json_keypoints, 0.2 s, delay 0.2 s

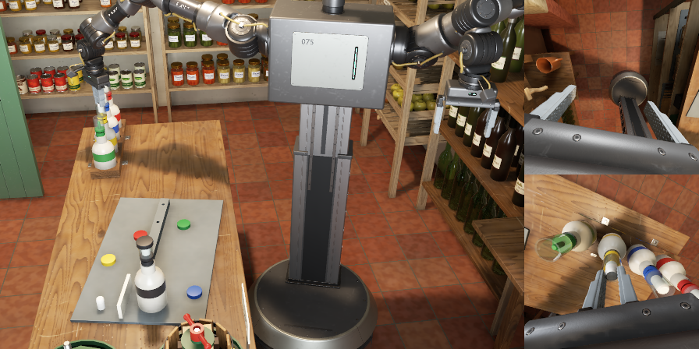R -70 -822 240, 0 0 -100, -63 -78 0, 19. L 430 343 504, 0 0 -100, 0 -100 0, 110. Base. Camera 1719 37 1187, -82 -12 -55, -15 99 1
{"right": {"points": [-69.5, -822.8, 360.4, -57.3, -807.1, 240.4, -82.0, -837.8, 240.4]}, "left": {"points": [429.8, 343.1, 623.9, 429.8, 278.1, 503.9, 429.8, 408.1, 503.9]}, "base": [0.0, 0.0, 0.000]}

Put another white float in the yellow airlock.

{"right": {"points": [-69.5, -822.7, 360.5, -53.9, -802.7, 240.5, -85.5, -842.0, 240.5]}, "left": {"points": [429.8, 343.2, 623.8, 429.9, 278.2, 503.9, 429.9, 408.2, 503.8]}}
